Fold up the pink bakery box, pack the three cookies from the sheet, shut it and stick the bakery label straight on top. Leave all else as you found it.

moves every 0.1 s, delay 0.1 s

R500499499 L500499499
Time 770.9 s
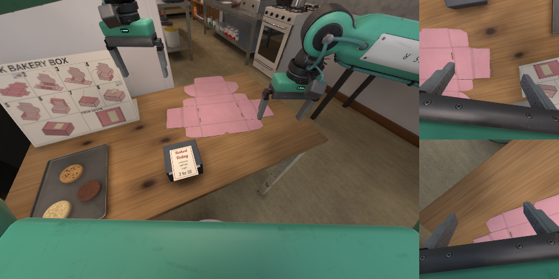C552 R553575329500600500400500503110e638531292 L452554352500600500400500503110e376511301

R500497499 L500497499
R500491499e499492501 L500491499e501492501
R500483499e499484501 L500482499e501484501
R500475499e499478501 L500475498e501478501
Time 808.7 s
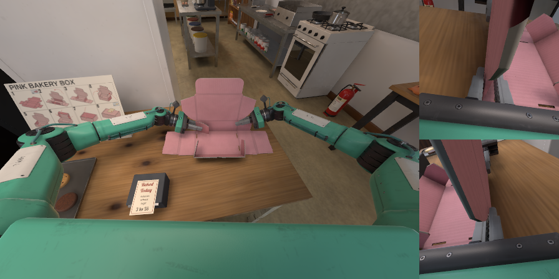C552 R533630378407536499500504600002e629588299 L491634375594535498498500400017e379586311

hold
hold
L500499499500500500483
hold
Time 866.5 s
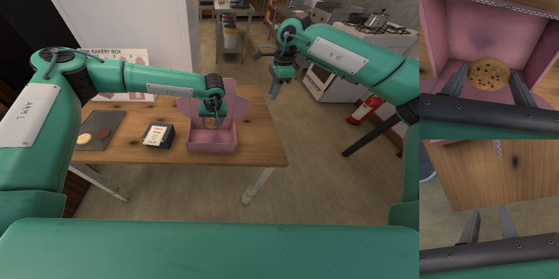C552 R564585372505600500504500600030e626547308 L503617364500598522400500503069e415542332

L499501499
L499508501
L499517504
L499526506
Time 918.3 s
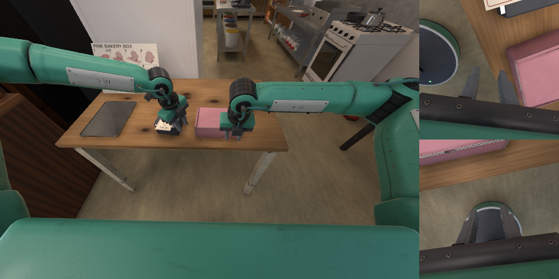C552 R523610337501599514600500495036e614553317 L473613351525597507556480581030e379528312

L518516496508510474500e473538490
L516513496511509472500e472539486
L511509497514507472500e470539481
L506504499517504473500e471539478
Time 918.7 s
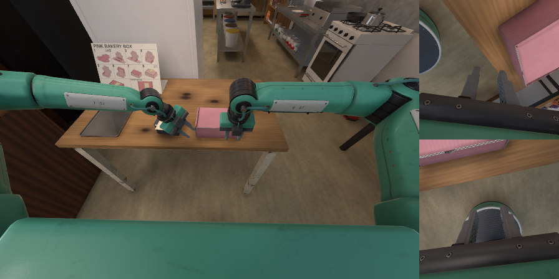C552 R523610337501599514600500495036e614553317 L481620350559580512553450569030e368543307

L499500501520501474500e471539474
L492497502522497476500
L484494503524494479500
L477492502524491483500
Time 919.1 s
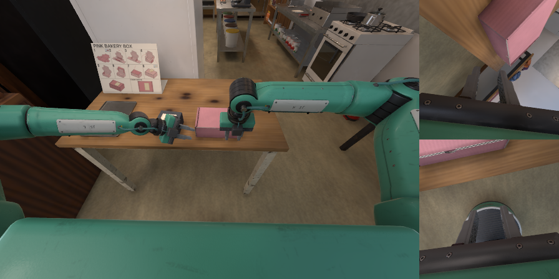C552 R523610337501599514600500495036e614553317 L479620351582548530529418550030e357557295

L472492501523488486500
L469491500522487489500e484517471
L468492499520486493500e484517470
L468493499518486495500
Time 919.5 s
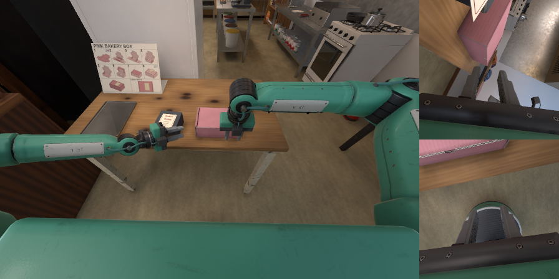C552 R523610337501599514600500495036e614553317 L467616352582518555507403523030e349565282

L470494497515487497500
L475494497512490498500
L480495497509492499500
L487497497506494500500
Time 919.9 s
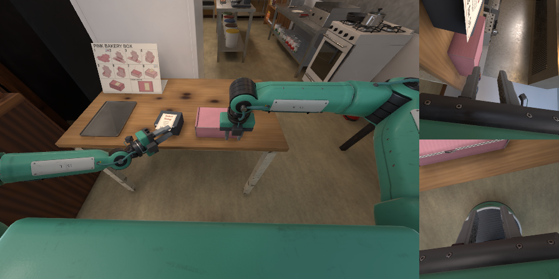C552 R523610337501599514600500495036e614553317 L455614352571503570500400504030e346567274

L495498498
L499499499
hold
hold
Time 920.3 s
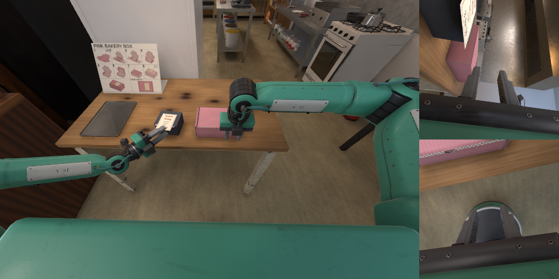C552 R523610337501599514600500495036e614553317 L453613352569500573500400500030e345567272

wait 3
L502498499
hold
L502499499
hold
hold
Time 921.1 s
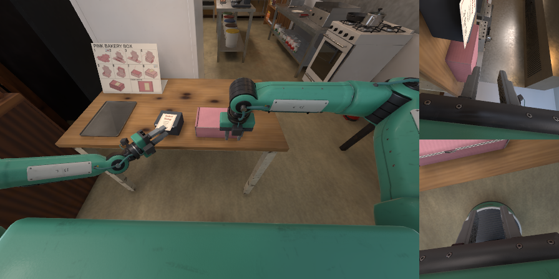C552 R523610337501599514600500495036e614553317 L453613352569500573500400500030e345567273

R503499507 L496502501
R506499516499500500500 L491506503
R508499525498500500500 L485510506
R509499529498500501500 L482512508
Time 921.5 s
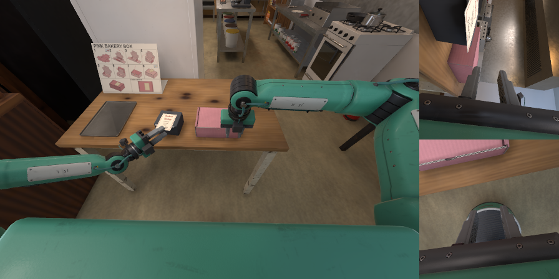C552 R525610343501599512600499495036e615553317 L449616353568500573500400500030e345568272

R510499531498500501500 L481513509
R511499531498500500500 L482513509
R510499532498500500500 L482512509501500500500
R510499532498500500500 L484511509
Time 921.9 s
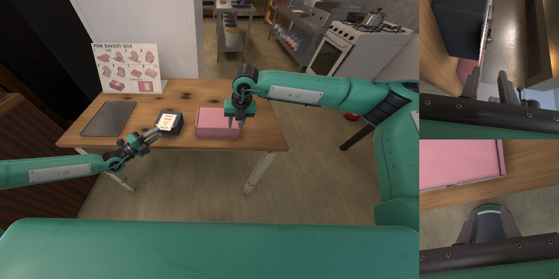C552 R529610357501600509600500495036e615554317 L441622357569500573500400500030e344568271

R510499532498500501500 L494508512
R510498531498500501500 L506503515
R510499532498500500500 L512500515e509503520
R511499532498500500500 L513499513500500500494
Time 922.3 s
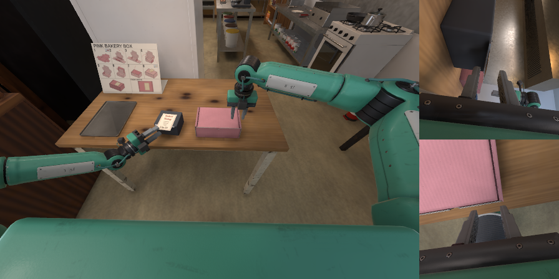C552 R532610371500600505600500495036e612554319 L442624363569500573500400500030e347569276

R510499531498500500500 L510498509
R510498531498500501500 L507499506
R510498531 L503499502
R510498531499500500500
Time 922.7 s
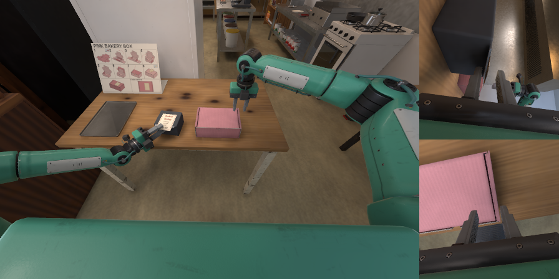C552 R537609384500600502600500495036e607555321 L444624366569500573500400500024e349570279

R508499526499500500500
R506499520499499500500
R504499510
R502499503500500500500
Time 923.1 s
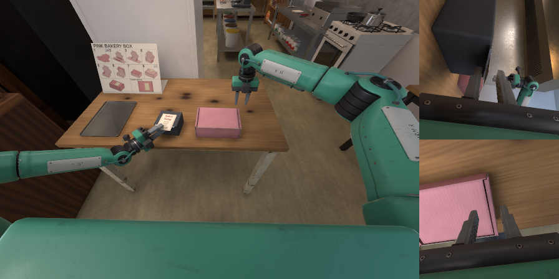C552 R539609393500600500600500496036e602555324 L444624366569500573500400500024e349570279

hold
L501499499500500500476
hold
hold
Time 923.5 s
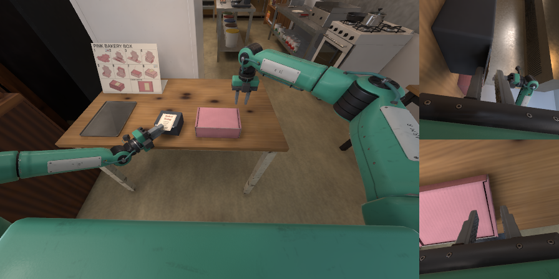C552 R539609393500600500600500495036e602555324 L444625366569500573500400500001e349570279

hold
hold
hold
L501494498
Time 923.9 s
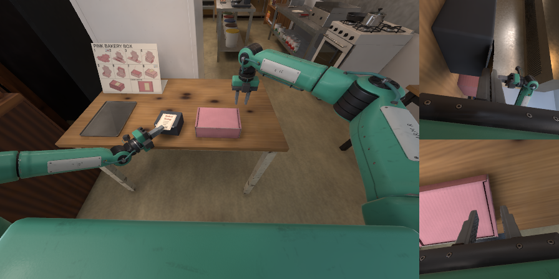C552 R539609393500600500600500495036e602555324 L444624366569500573500400500000e348570279

L500488498
L501481497
L503477498
L509473500500499500500
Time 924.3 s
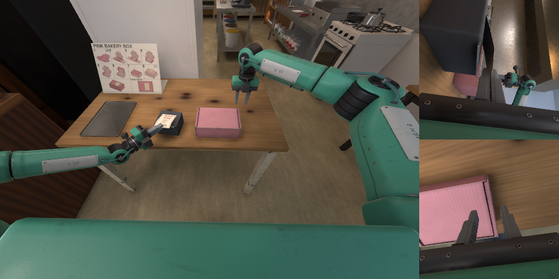C552 R539609393500600500600500495036e602555324 L445618366569500573500400500000e347568276

R501499499 L516472502
L524473503500499500500e504495511
L529474504e509496519
L534480504500499500500e513497526
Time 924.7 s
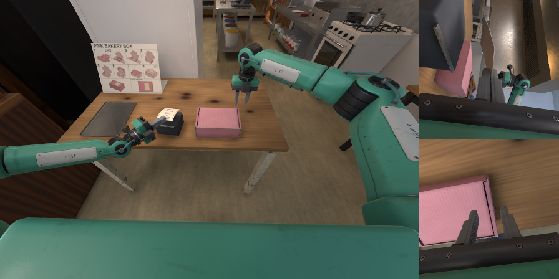C552 R539609393500600500600500495036e602555324 L453607367568500574500400500000e348566279

L538485505500498500500e517498532
L543492506500498500500e524502539
L546497507501498500500e529503543
L548500506500497500500
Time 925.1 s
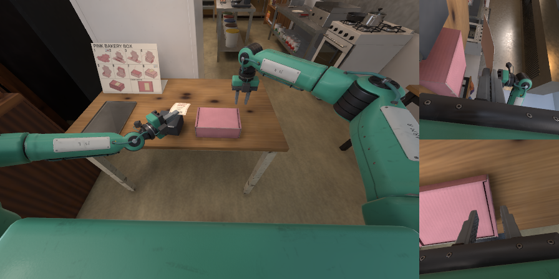C552 R539609393500600500600500495036e602555324 L470604370566499575499400500000e357566294

L548500506500497501500
L548500506500498501500e539506540
L548499506500498500500e542504539
Re498497501 L548499506500498500500e543504536
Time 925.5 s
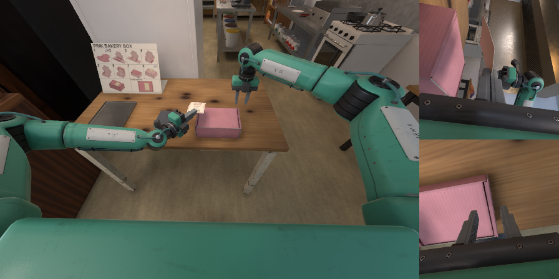C552 R539609393500600500600500495036e602555324 L490604373563500577500400500000e372568310

L548501506500498500500e545505533
L547504504500498500500e546509529
L544508502e544512524
L536511500500499500500
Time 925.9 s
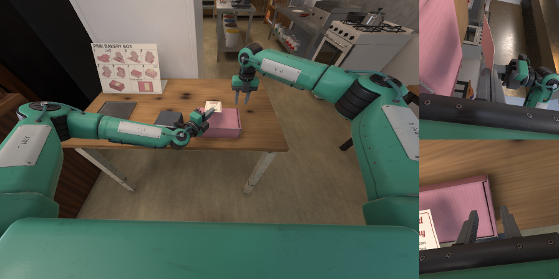C552 R539610393500600500600500495036e602554323 L509606375562500579500400500000e390571322

L528511498
L515507497
L506502498
L500499499
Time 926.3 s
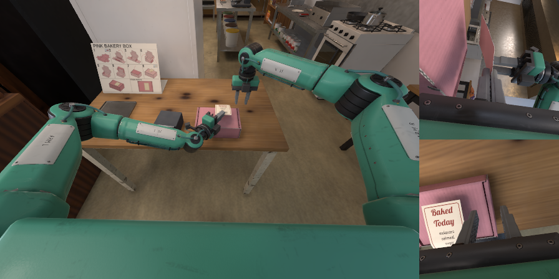C552 R539609393500600500600500495036e601554323 L517610375561500579500400500000e398575325

hold
hold
hold
L499499499
hold
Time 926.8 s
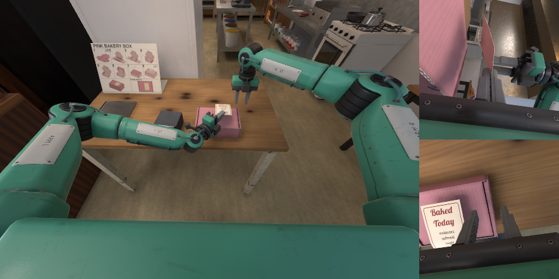C552 R539609393500600500600500495036e602554323 L517609375561500579500400500000e398575325

L499499499
hold
hold
R491501499 L499504499
R481503500 L499509498
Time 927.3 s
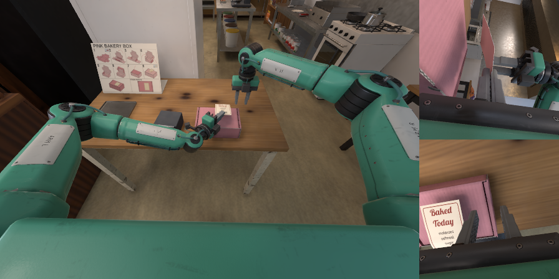C552 R539609393500600500600500495036e601554324 L516610375561500579500400500000e397575325

R470505501 L498512498
R465507502 L499513498499500500500e503506500
R463508502 L499512498498500500500e503502501
R465508501 L500509498496500500500e503500501
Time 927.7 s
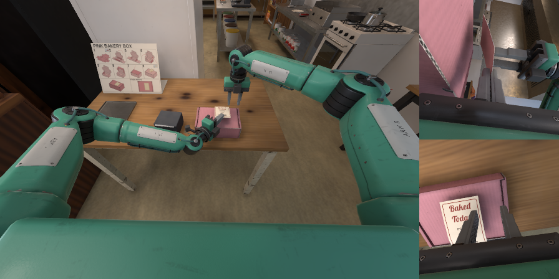C552 R527612394500600500600500495036e590555328 L516615374561501579500400501000e398578325

R474511501 L500507499493500500500e501500500
R485515500 L501505499491500501500e500495501
R494518499 L501504499490500501500e499491502
R499517499 L501502499490500500500e500491502
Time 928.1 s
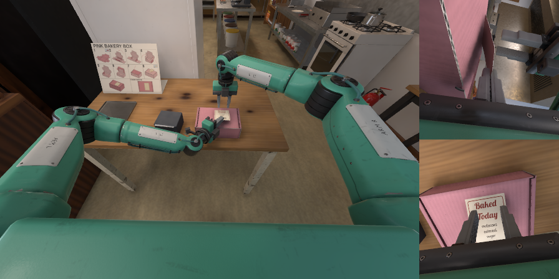C552 R517618395500600500600500495036e583559329 L516618374561509579501401511000e398576325

R501517499
R500514499 L500499499498500500500
R500510498
R500507498
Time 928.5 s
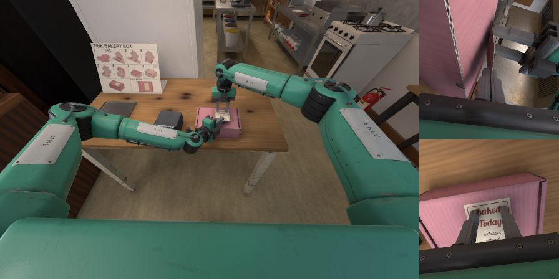C552 R517625395500600500600500495036e583562329 L516619374561515578500402519000e398575325

hold
L500499499
hold
hold
L500499499500500500513
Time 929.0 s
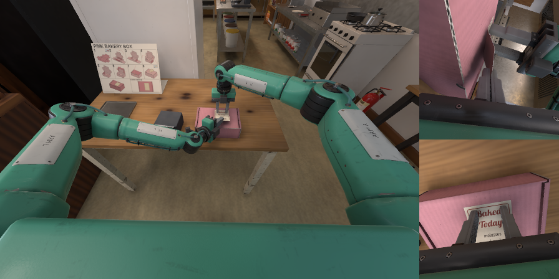C552 R517625395500600500600500495036e583562330 L516619374561515578500402519000e398575325

hold
L500499500
hold
L498498497
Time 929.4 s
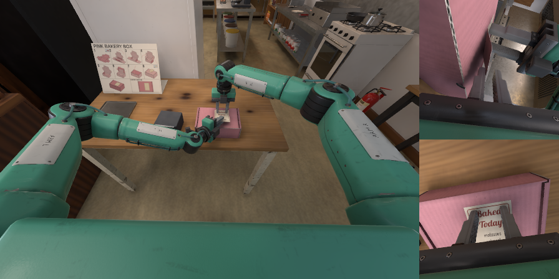C552 R517625395500600500600500495036e583562330 L516619374561515578500402519013e398575325

L494498492
L489497487
R501504499 L485495481
L481494482e482494492
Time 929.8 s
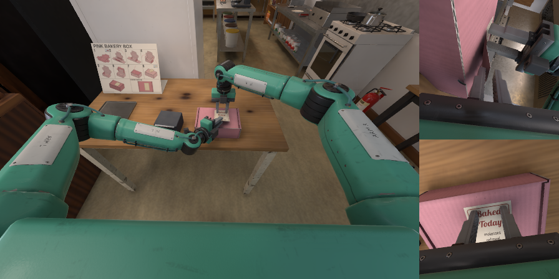C552 R517625395500600500600500495036e583562330 L513618371561515578500402519013e393574323

L474492486
L466490493500500501509
L458488498
L454487501500500500516e458485472
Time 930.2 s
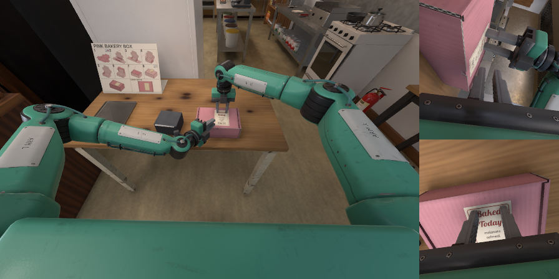C552 R517625395500600500600500495036e583562330 L501614366561516578501402519022e380570316

L453487502e461485470
L457488502500500500517e465487470
L465490502e471491473
L477492501e482493482
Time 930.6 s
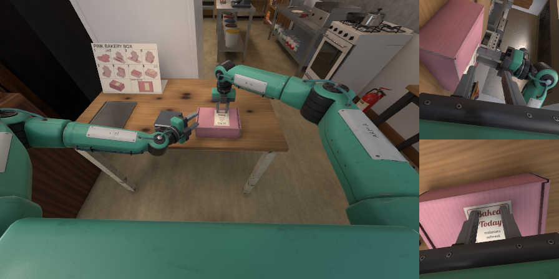C552 R517625395500600500600500495036e583562330 L483610367561516578501402519050e365564304

L490496500
hold
L501500500
hold
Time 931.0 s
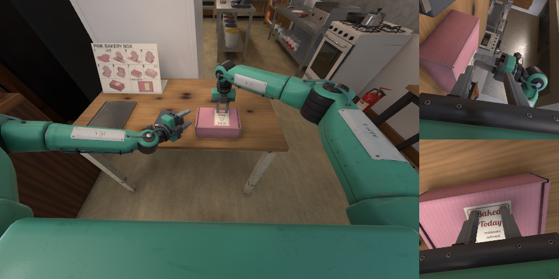C552 R517625395500600500600500495036e583562330 L478608367561516578501402519050e363563302

hold
hold
L502500500
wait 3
R501497498
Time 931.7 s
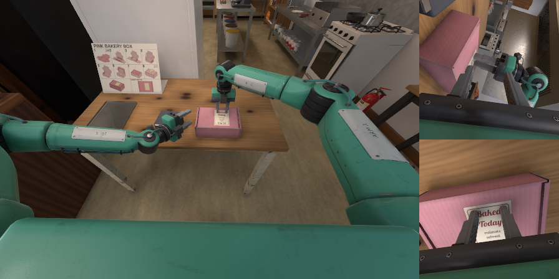C552 R517625395500600500600500495036e583562330 L478608367561516578501402519050e363564302

R501491495
R500487489
R500487483
R500494480
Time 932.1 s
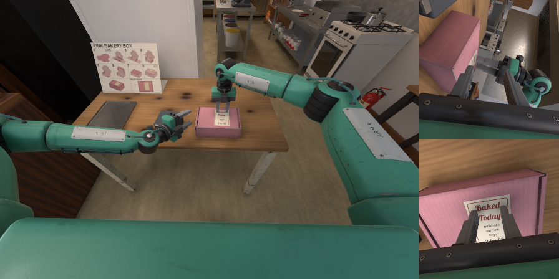C552 R517621391500600500600500495036e586560329 L478608367561516578501402519050e363563302

R500501481
R501509486
R501512492
R501511496
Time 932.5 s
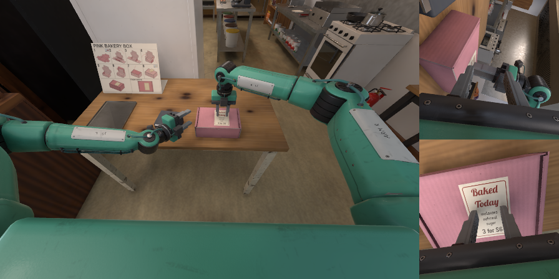C552 R516624386500600500600500495036e590561328 L478608367561516578501402519050e363563302

R500507498
hold
R500502498
R501496497
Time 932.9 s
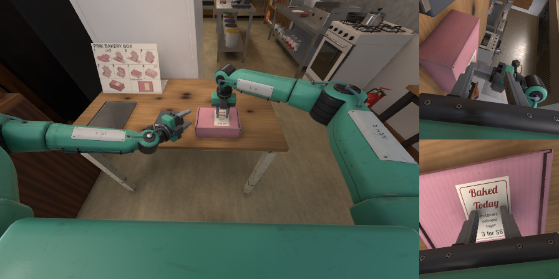C552 R516625386500600500600500495036e590562328 L478608367561516578501402519050e363563302

R500490495
R500486490
R500487483
R500494480
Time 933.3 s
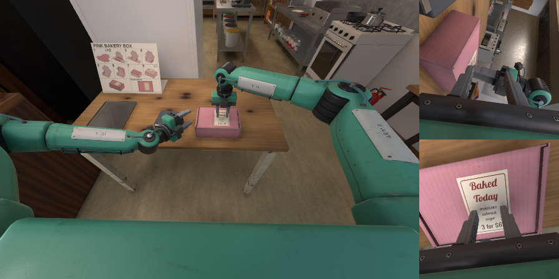C552 R516621382500600500600500495036e592560327 L478608367561516578501402519050e363563302

R500502481
R501509487
R500512493
R500511496
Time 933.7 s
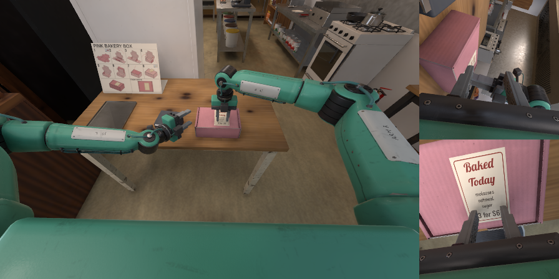C552 R516624376500600500600500495036e595561326 L478608367561516578501402519050e363563302

R500508497
hold
R501501499
R501495499
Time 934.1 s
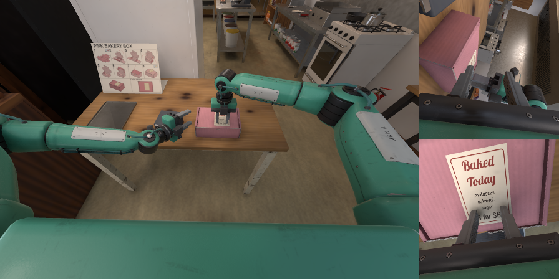C552 R516626376500600500600500495036e595562326 L478608367561516578501402519050e363563302

R502487499
R506477498
R513471497500500500504
R527469495
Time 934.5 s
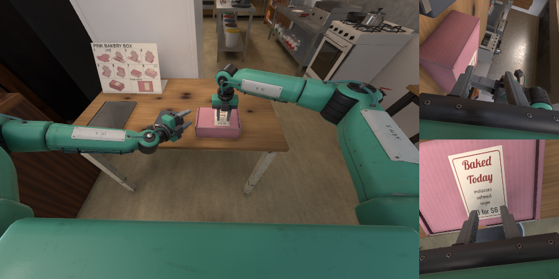C552 R518618376500600500600500495040e597558325 L479608367561516578501402519050e363563302

R542471494500500500512
R552473494
R555474493500500500511
R556473493
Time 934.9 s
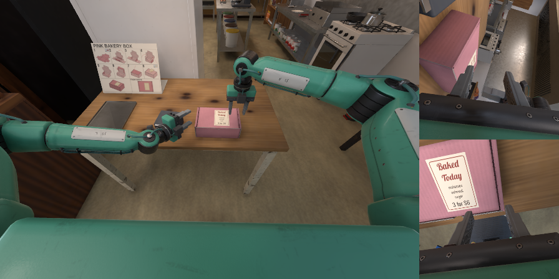C552 R537607373500600500600500495063e613553318 L478608367561516578501402519050e363563302

R553474492500500500517
R546478493
R536483495e520491484
R520490497
